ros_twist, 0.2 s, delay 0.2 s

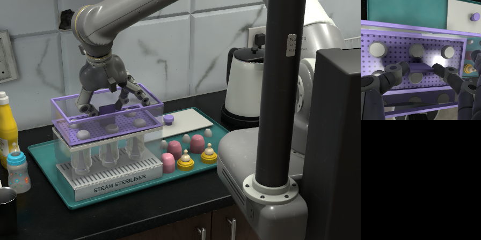R 581 321 218, 38 -12 -92, 22 -95 22, 41, tips 0 -34 176, 30 95 176, 0 30 178, -30 95 176. Base. Camera -810 524 874, 86 -25 -44, -27 -96 1

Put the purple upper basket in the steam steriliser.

twist: {linear: {x: 0.011, y: 0.012, z: -0.024}, angular: {x: -0.10, y: 0.11, z: 0.00}}
gripper: {position: 0.026}
thumb: {thumb_x: 0.000, thumb_y: 0.000, thumb_z: 0.000}
index: {index_x: 0.000, index_y: 0.000, index_z: 0.000}
middle: {middle_x: 0.000, middle_y: 0.000, middle_z: 0.000}
ring: {ring_x: 0.000, ring_y: 0.000, ring_z: 0.000}
cmd_vel: {linear: {x: 0.000, y: 0.000}, angular: {z: 0.00}}
